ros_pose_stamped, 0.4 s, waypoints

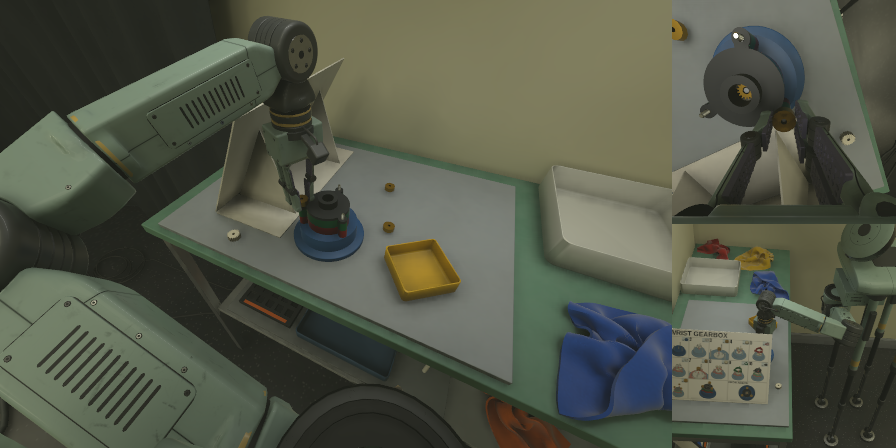R 602 218 128, 0 0 -100, -81 58 0, 24. Base. Head 18 45. Camera 233 25 458, 67 22 -71, 31 -95 0
pose: {position: {x: 0.6016, y: 0.2177, z: 0.1282}, orientation: {x: -0.458, y: 0.889, z: -0.002, w: 0.001}}
gripper: {position: 0.0245}
base: {forward: 0.0000, left: 0.0000, turn_left: 0.000}
head: {pan: 0.314, tilt: 0.786}

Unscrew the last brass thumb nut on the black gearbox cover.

pose: {position: {x: 0.6016, y: 0.2177, z: 0.1280}, orientation: {x: -0.823, y: 0.567, z: -0.001, w: 0.001}}
gripper: {position: 0.0207}
base: {forward: 0.0000, left: 0.0002, turn_left: 0.000}
head: {pan: 0.313, tilt: 0.786}
